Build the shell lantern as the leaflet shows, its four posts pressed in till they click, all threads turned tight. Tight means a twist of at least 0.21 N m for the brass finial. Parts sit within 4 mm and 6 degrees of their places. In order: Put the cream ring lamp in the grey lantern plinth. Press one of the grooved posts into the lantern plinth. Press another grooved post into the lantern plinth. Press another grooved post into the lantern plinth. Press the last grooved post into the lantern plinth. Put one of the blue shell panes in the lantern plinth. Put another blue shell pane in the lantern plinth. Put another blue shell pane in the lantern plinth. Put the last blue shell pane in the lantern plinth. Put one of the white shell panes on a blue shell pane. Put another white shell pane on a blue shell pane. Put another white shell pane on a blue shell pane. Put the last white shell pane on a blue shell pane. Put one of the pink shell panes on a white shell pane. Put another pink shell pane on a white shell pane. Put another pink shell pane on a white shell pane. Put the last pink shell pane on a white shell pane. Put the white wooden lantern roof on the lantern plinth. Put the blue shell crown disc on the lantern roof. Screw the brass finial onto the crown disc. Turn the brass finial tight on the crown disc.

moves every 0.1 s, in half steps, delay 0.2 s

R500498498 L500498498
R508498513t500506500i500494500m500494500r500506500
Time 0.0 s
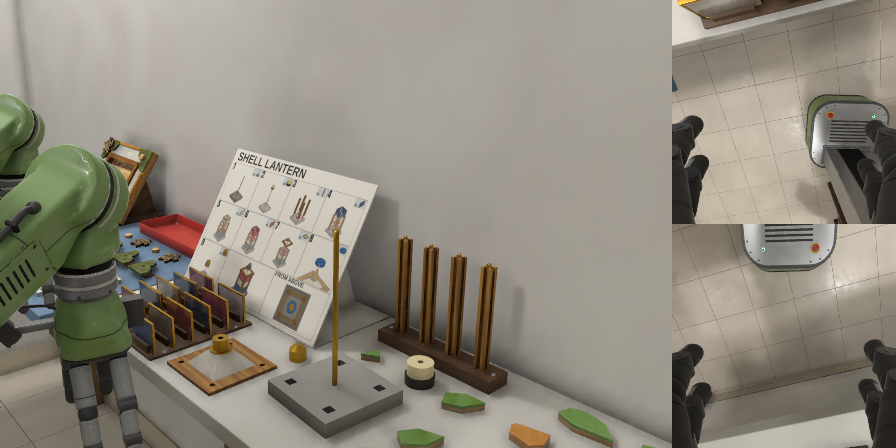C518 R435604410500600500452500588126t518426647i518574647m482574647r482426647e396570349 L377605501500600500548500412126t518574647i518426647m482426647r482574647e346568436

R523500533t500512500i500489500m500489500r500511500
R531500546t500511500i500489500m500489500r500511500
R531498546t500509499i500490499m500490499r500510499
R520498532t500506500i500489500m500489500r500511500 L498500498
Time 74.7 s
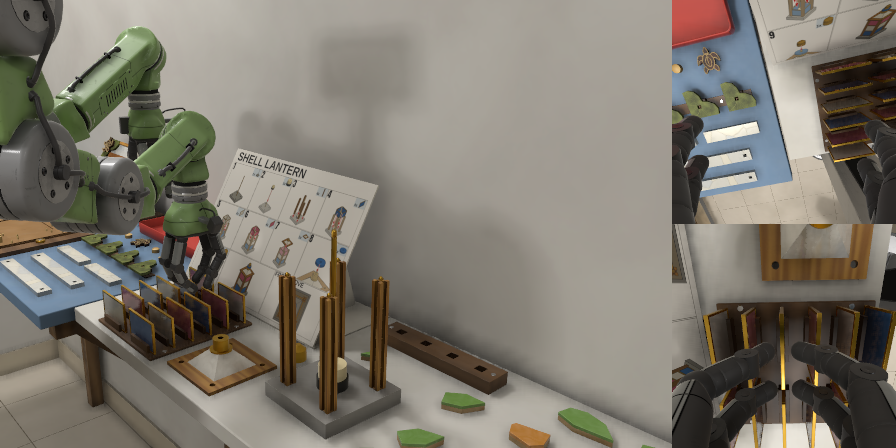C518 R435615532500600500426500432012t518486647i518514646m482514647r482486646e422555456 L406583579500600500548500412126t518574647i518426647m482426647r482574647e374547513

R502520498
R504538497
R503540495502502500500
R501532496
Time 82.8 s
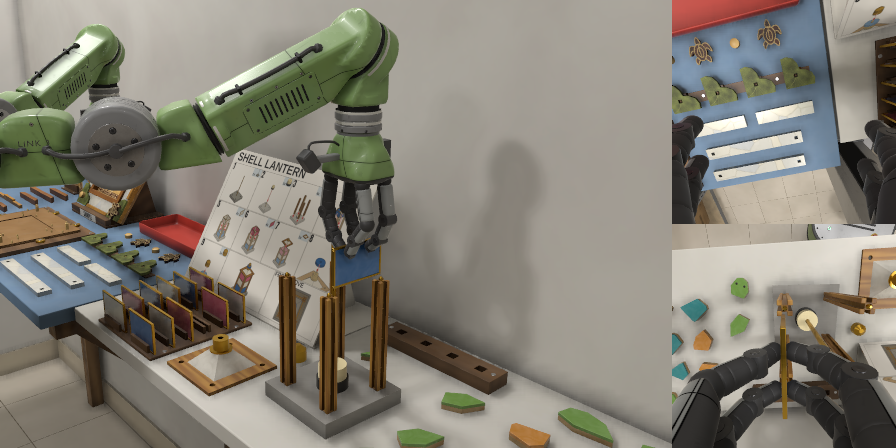C518 R504575466500600500436500576000t518492646i518508646m482508647r482492646e434538447 L380583600500600500547500412126t518574647i518426647m482426647r482574647e349547535

hold
hold
hold
hold
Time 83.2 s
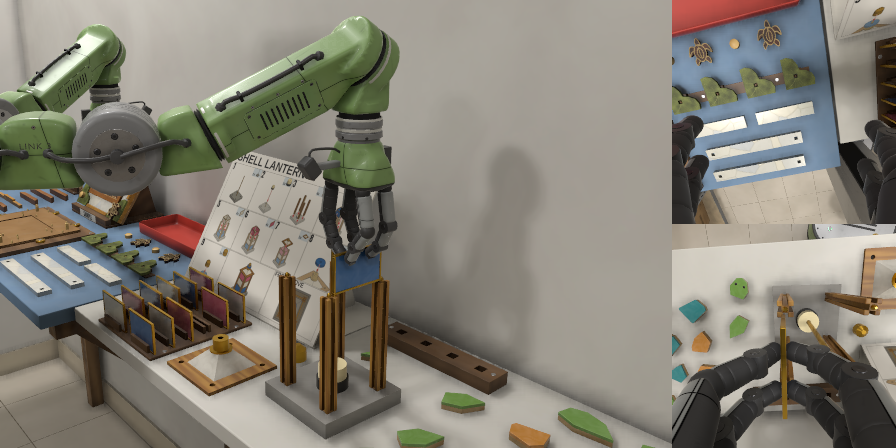C518 R504576467500600500436500576000t518492646i518508646m482508647r482492646e433538447 L380583600500600500547500412126t518574647i518426647m482426647r482574647e349547535

hold
R498498500
hold
hold
hold
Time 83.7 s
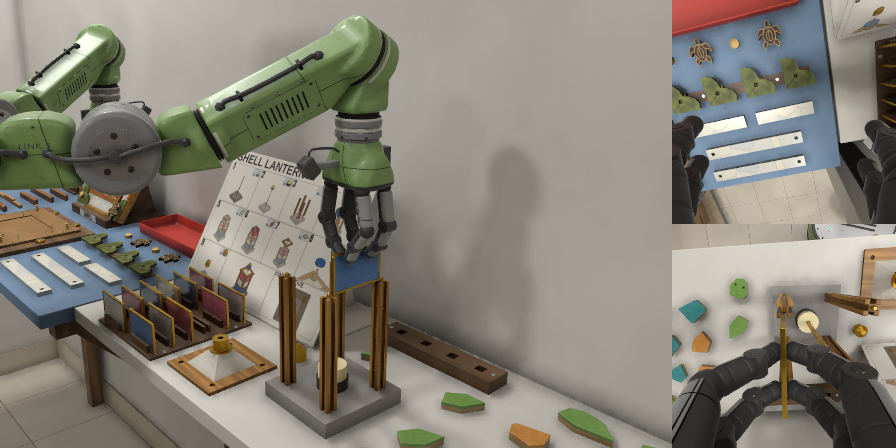C518 R504576467500600500435500576000t518492646i518508646m482508647r482492646e433538447 L380583600500600500547500412126t518574647i518426647m482426647r482574647e349547535

R496500501
R496502501
R498506500e500502500
R498508500e500502498
R498512498e498502498
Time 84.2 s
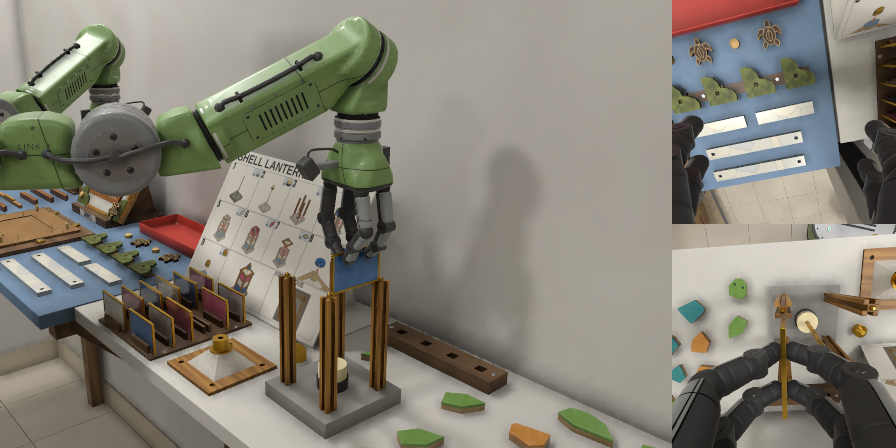C518 R504577467500600500435500576000t518492646i518508646m482508647r482492646e433538447 L380583600500600500547500412126t518574647i518426647m482426647r482574647e349547535

R498512498e498504498
R498506498e500502498
R498502498502500498500e500502500
Re500498500
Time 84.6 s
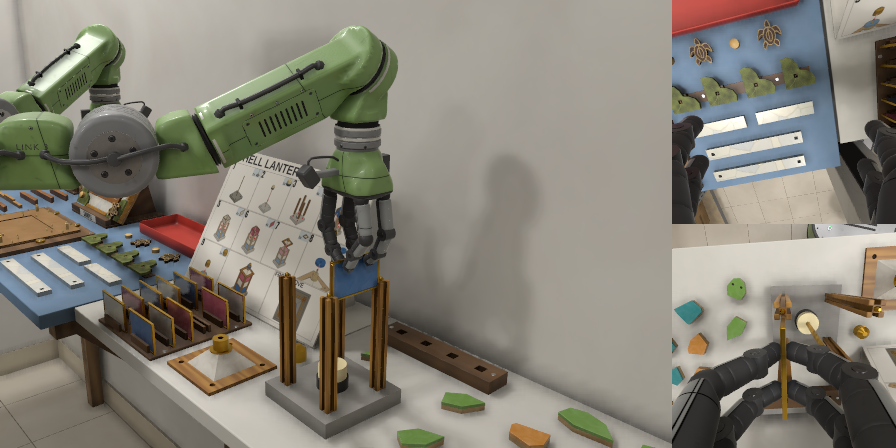C518 R504579467500600500435500576000t518492646i518508646m482508647r482492646e433539447 L380583600500600500547500412126t518574647i518426647m482426647r482574647e349547535

hold
R498502498
R498524500
R498548500500500502500
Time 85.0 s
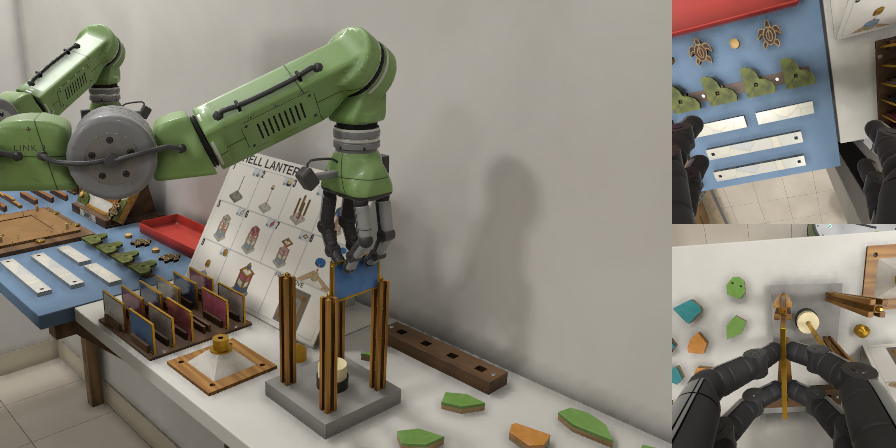C518 R504580467501600501436500577000t518492646i518508646m482508647r482492646e432539447 L380583600500600500547500412126t518574647i518426647m482426647r482574647e349547535

R500570498507500507500
R501582496514500510500
R501588494518500514500
R499588494520500515500
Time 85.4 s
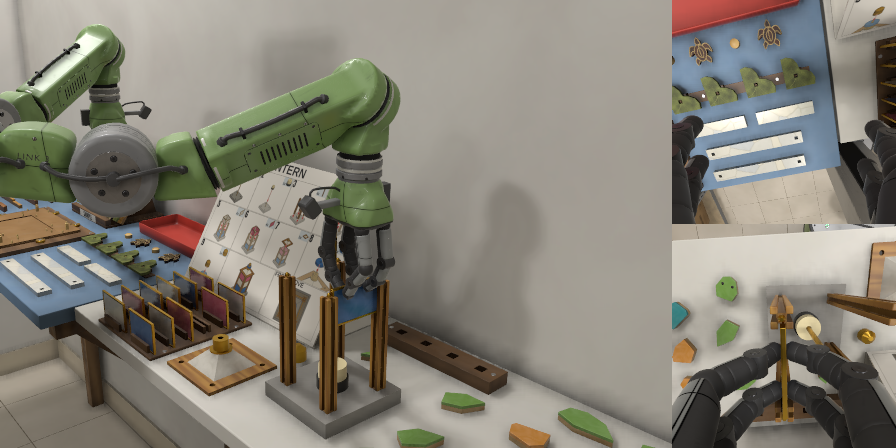C518 R504595467495600506436492576000t518492646i518508646m482508647r482492646e433547446 L380583600500600500547500412126t518574647i518426647m482426647r482574647e349547535

R499584496516502512500
R498578498511502507500
R498562498i500487494r500511496
R498546500504500499500
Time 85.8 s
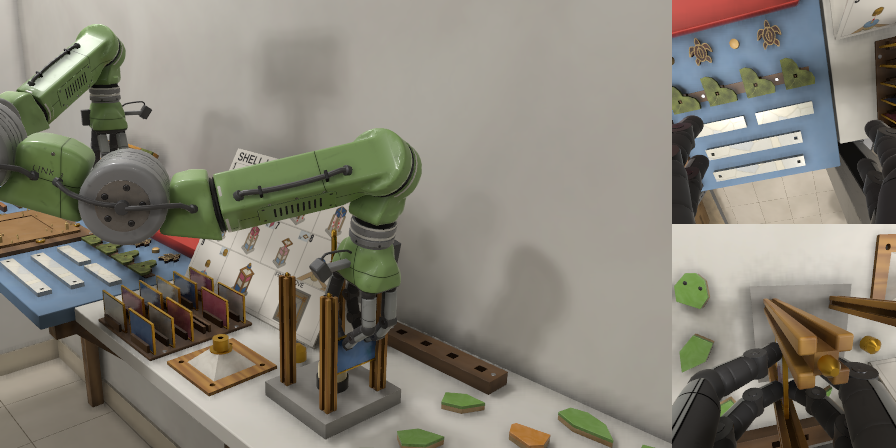C518 R504611467487598516437480575000t518492646i518508646m482508647r482493646e436553443 L380583600500600500547500412126t518574647i518426647m482426647r482574647e349547535

R498530500502500500500
R496520499
R496510499
hold
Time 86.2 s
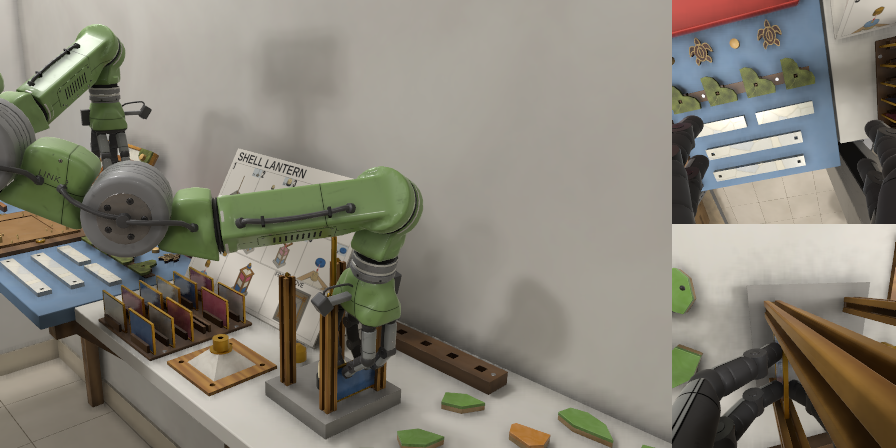C518 R504619467486598517437478575000t518492646i518508646m482508647r482492646e436555443 L380583600500600500547500412126t518574647i518426647m482426647r482574647e349547535

R498500500
hold
Rt500506497i500490495m500489495r500508496
Rt500502499i500497499m500496499r500503499
Rt500499500i500501500m500501500r500499500
Rt500499500i500501500m500501500r500499500
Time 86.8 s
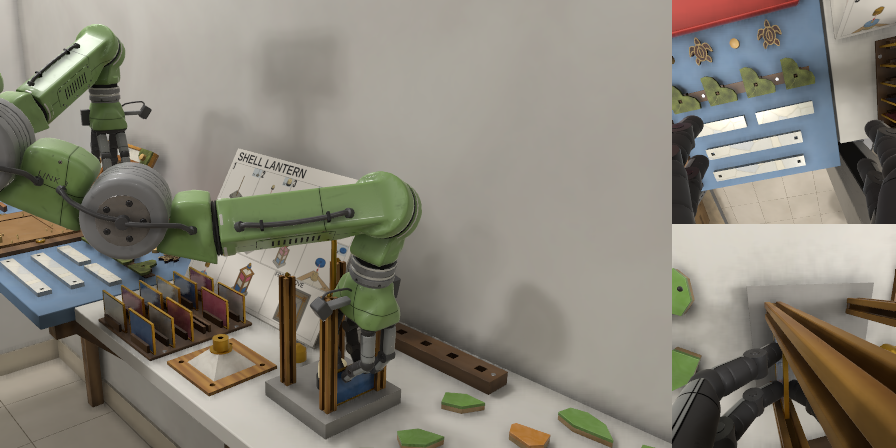C518 R504619467487598517437478575000t518492646i518508646m482508647r482492646e436556443 L380583600500600500547500412126t518574647i518426647m482426647r482574647e349547535

Rt500498500i500501499m500501499r500498500
Rt500497500i500502500m500502500r500497500
Rt500495500i500504500m500504500r500495500
Rt500497500i500503500m500504500r500496500
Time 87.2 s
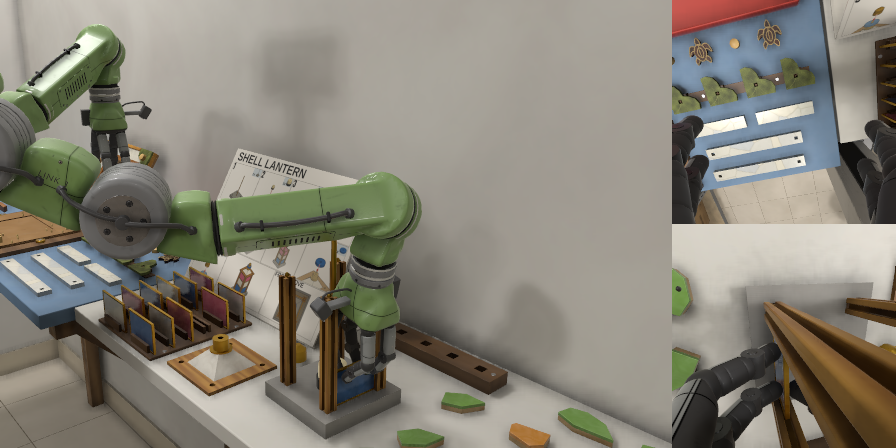C518 R504619467487598517437478575005t518490646i518511646m482511647r482490646e436556443 L380583600500600500547500412126t518574647i518426647m482426647r482574647e349547535

Rt500498500
Ri500501500
R498494498
R499476496
R503456495
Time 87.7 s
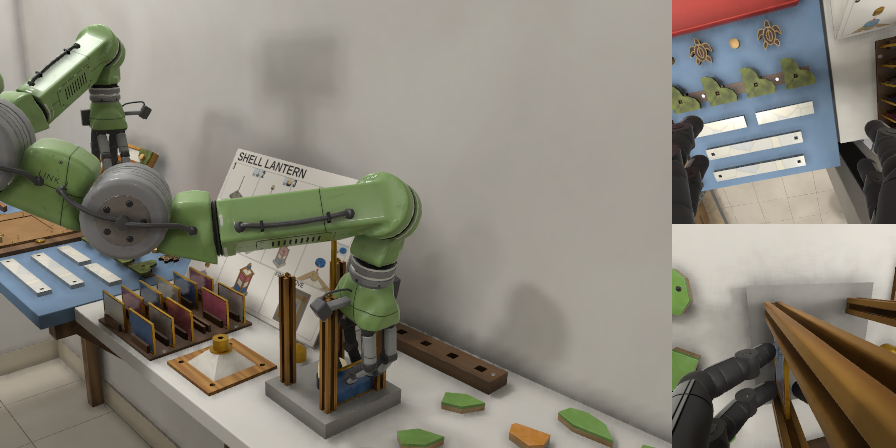C518 R504619467487598517437478575012t518486646i518514646m482514647r482486646e436556443 L380583600500600500547500412126t518574647i518426647m482426647r482574647e349547535

R501440496
R500430498
R498416498
R498402498
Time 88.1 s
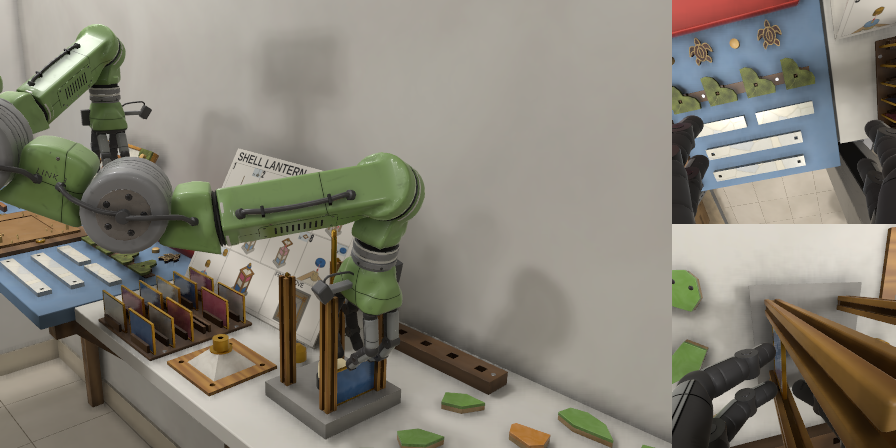C518 R505610466487598517437478575012t518486646i518514646m482514647r482486646e437552443 L380583600500600500547500412126t518574647i518426647m482426647r482574647e349547535

R498392500
R500390500
R500392500
R498392500
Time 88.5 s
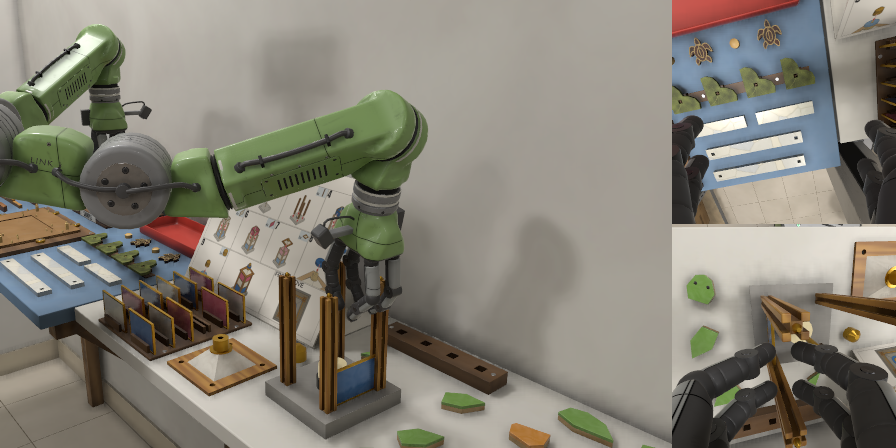C518 R505589466487598517437479575012t518486646i518514646m482515647r482486646e438542443 L380583600500600500547500412126t518574647i518426647m482426647r482574647e349547535

R491398509500504502500
R485410522498508500500
R472442544496518501500
R461472566496526501500e469484524
